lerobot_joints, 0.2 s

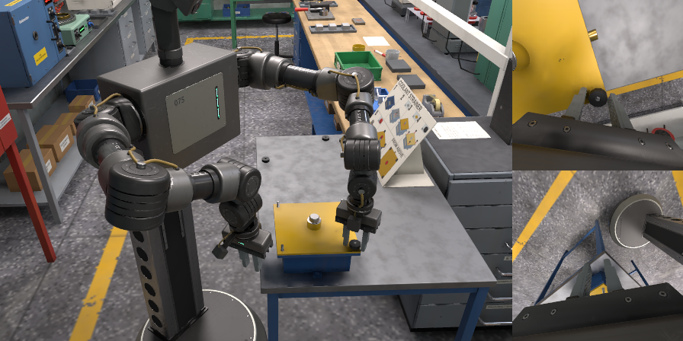R joints 100 29 -112 122 -61 0 81, 431 -153 1017, -2 17 -98, -99 -16 0, 23. L joints 91 11 -111 77 -70 6 75, 577 121 963, 0 0 -100, 99 15 0, 40. Torso joints 841. Base. Camera 957 -778 1814, -53 66 -54, 79 61 -3
{"right_j1.pos": 100.2, "right_j2.pos": 29.4, "right_j3.pos": -112.3, "right_j4.pos": 121.8, "right_j5.pos": -60.8, "right_j6.pos": 0.0, "right_j7.pos": 81.3, "right_grip.pos": 21, "left_j1.pos": 91.5, "left_j2.pos": 10.8, "left_j3.pos": -111.2, "left_j4.pos": 76.8, "left_j5.pos": -69.9, "left_j6.pos": 6.1, "left_j7.pos": 75.2, "left_grip.pos": 36, "t1.pos": 841.1, "forward.pos": 0.0, "left.pos": 0.0, "turn_left.pos": 0.0}

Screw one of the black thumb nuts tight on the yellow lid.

{"right_j1.pos": 100.6, "right_j2.pos": 29.5, "right_j3.pos": -112.1, "right_j4.pos": 122.0, "right_j5.pos": -61.0, "right_j6.pos": 0.4, "right_j7.pos": 81.5, "right_grip.pos": 21, "left_j1.pos": 91.4, "left_j2.pos": 11.0, "left_j3.pos": -110.3, "left_j4.pos": 76.7, "left_j5.pos": -70.8, "left_j6.pos": 5.9, "left_j7.pos": 107.0, "left_grip.pos": 36, "t1.pos": 838.0, "forward.pos": 0.0, "left.pos": 0.0, "turn_left.pos": 0.0}
